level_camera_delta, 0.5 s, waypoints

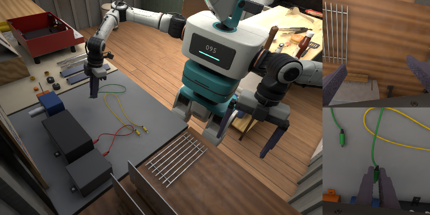R -278 695 749, -15 98 -14, 66 0 -75, 11. L 298 507 364, -10 98 -18, 88 0 -48, 128. Base. Camera 775, 6 71 70, 100 -9 0

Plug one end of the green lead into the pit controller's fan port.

R486514393500496500489 L500500500
